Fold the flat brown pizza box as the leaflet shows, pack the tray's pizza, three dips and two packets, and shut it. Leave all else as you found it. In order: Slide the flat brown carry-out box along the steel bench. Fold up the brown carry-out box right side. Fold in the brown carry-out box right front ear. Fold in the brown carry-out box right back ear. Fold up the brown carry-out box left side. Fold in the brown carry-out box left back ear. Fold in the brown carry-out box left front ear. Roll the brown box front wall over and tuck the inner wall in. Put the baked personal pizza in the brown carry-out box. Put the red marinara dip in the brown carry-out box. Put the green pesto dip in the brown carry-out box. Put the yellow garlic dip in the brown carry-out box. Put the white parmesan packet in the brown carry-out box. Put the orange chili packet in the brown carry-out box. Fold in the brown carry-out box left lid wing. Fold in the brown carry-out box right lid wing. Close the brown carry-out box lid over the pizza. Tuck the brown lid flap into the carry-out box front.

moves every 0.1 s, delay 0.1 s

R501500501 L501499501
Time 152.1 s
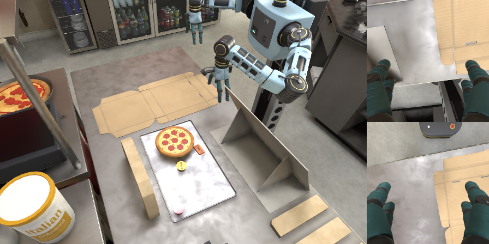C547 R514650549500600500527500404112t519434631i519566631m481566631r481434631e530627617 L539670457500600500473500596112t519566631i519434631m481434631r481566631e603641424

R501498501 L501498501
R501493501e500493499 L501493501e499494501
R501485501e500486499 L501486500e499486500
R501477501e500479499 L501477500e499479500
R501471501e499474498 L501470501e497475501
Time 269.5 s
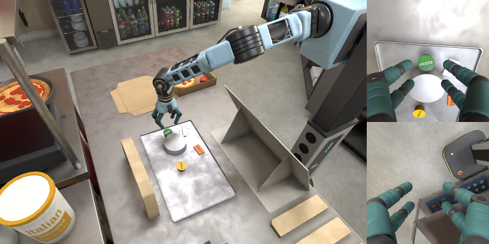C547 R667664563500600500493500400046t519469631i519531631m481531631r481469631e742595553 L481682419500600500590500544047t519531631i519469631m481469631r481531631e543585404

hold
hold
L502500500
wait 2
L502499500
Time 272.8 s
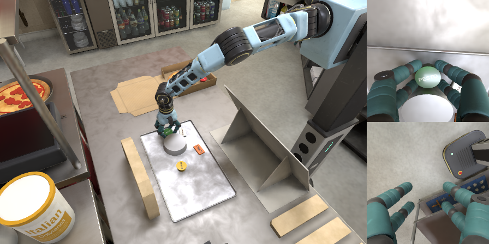C547 R667664563500600500493500400046t519469631i519531631m481531631r481469631e742595553 L481698419500600500590500544018t519518631i519483631m481477631r481524632e537592414

Lt500495498i500510496m500512497r500487496
Lt500492496i500514494m500515496r500484495
hold
L501498499
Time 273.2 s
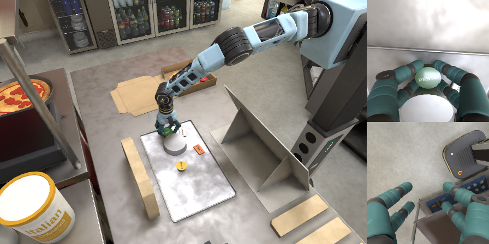C547 R667664563500600500493500400046t519469631i519531631m481531631r481469631e742595553 L481698419500600500590500544012t519515630i519487630m481479631r481522631e537592414

L501491500t500495498i500510496
L502482500
L502464503500501500500
L503450510500504500500e518483471
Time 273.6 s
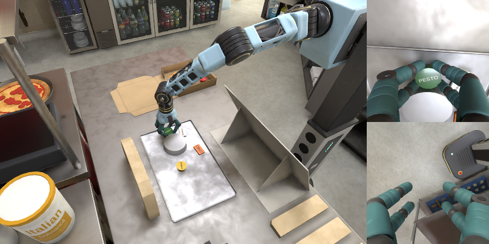C547 R667664563500600500493500400046t519469631i519531631m481531631r481469631e742595553 L481695419500600500590500544009t519513629i519488630m481479631r481522631e539589410

L505452531500511500500t499495498i500512495m500515495r500483494
L507463555500519500500t499493498i500513494m500517494r500481494
L510475575500526500500t499492497i500515493m500519493r500479493
L511483587500529500500
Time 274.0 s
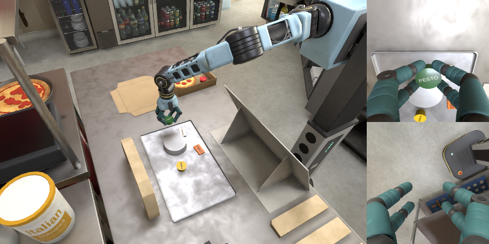C547 R667664563500600500493500400046t519469631i519531631m481531631r481469631e742595553 L483681430500600500595500531008t519513629i519489630m481479631r481522631e542586405

L513487591500531500500
L514489591501531500500
L517491589501531500500r500480492
L520494588501531500500
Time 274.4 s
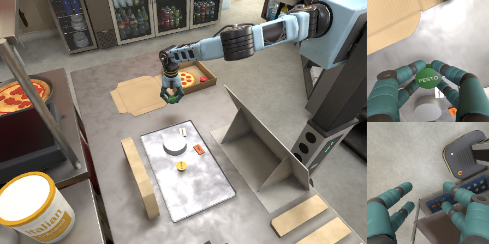C547 R667664563500600500493500400046t519469631i519531631m481531631r481469631e742595553 L486677456500600499600500501008t519512629i519489630m481479631r481522631e538588412

L524497587500531500500
L526500586500531500500
L529503584500530500500e487512554
L531505583501530500500e491512557
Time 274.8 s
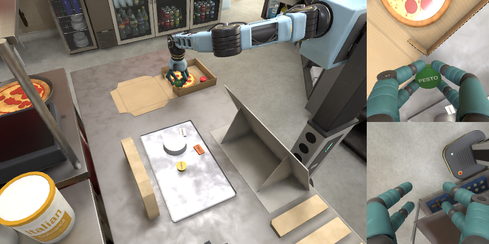C547 R667664563500600500493500400046t519469631i519531631m481531631r481469631e742595553 L493676485500600499594499466008t519512629i519489630m481479631r481522631e533593426

L533507581501530500500
L534508580501530500500
L535509580501530500500
L535510580501529501500
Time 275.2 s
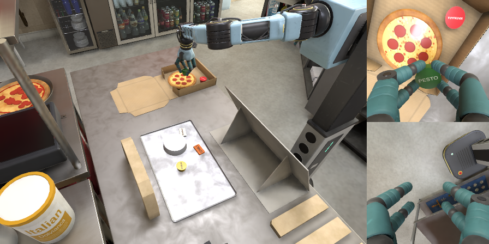C547 R667664563500600500493500400046t519469631i519531631m481531631r481469631e742595553 L505679515501600499574499433008t519512629i519489630m481479631r481522631e532598451

L534512577501528501500
L531515571501526501500
L523528550501519500500
L514540527e526522542
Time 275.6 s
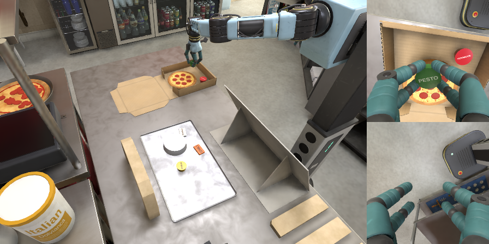C547 R667664563500600500493500400046t519469631i519531631m481531631r481469631e742595553 L515683537500600499553499415008t519512629i519489630m481479631r481522631e537603468

L506543509501504501500
L501536501
L499523498
hold
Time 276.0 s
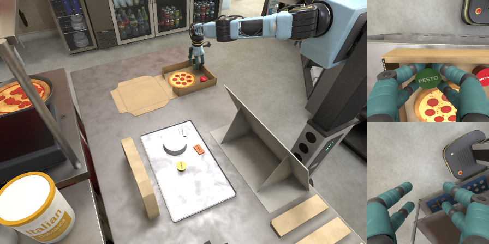C547 R667664563500600500493500400046t519469631i519531631m481531631r481469631e742595553 L519696545501600499544499410008t519512629i519489630m481479631r481522631e546610480

L500504498
L500501498
hold
hold
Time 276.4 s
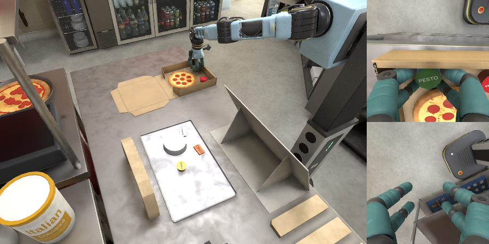C547 R667664563500600500493500400046t519469631i519531631m481531631r481469631e742595553 L519698544500600500545500411008t519512629i519489630m481479631r481522631e546611480

Lt500495498i500512495m500516494r500482494
Lt500503500i500501498m500507497r500491497
Lt500512502i500488501m500497500r500502500
Lt500514502i500484501m500493500r500506500
Lt499514502i500483502m500493501r500506500
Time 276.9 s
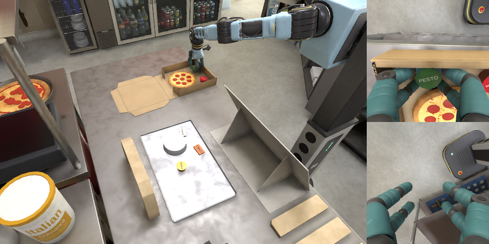C547 R667664563500600500493500400046t519469631i519531631m481531631r481469631e742595553 L519698544500600500545500411018t519519630i519485630m481477631r481523631e546611480

Lt500507500
Lt500502500i500496500m500498500r500502500
hold
L501495499i500501500
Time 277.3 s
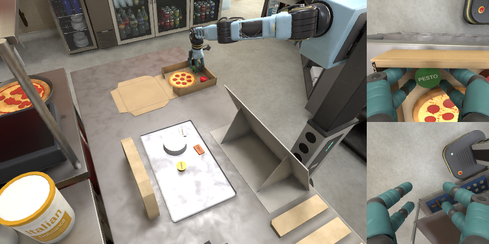C547 R667664563500600500493500400046t519469631i519531631m481531631r481469631e742595553 L519698544500600500545500411041t519528631i519472631m481472631r481528631e546611480

L501488499
L501474498
L500455496
L495449480
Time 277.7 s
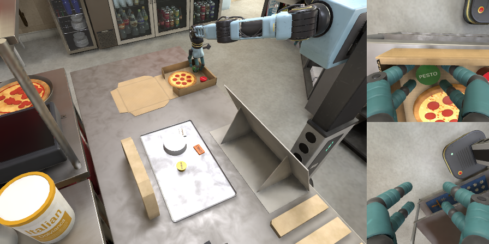C547 R667664563500600500493500400046t519469631i519531631m481531631r481469631e742595553 L519694544500600500545500411040t519528631i519472631m481472631r481528631e542607477

L487455456500499499500e471472450
L479467433500497499500
L475476419499496499500
L473480413499496499500
